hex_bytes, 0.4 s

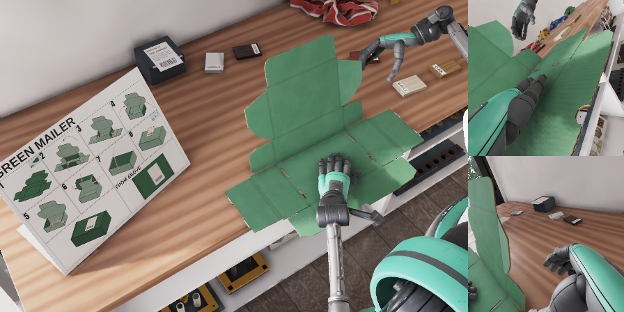R 390 952 1058, -41 67 -61, -83 -1 55, 70, tips 15 4 124, 21 89 125, 4 89 126, -13 90 121, -28 92 108. L 270 1116 757, 10 94 33, -19 35 -92, 28, tips 56 -104 74, 27 -143 97, 1 -151 104, -18 -145 97, -40 -123 85. Base. Camera 1924, -1 78 62, 100 1 0

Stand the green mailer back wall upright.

9A24AE94E9A33AD4DD4518008008008008008008008008008008008008008008008097EB78E800800800BA38008008008008008008227E17DE800800800800800800800800800
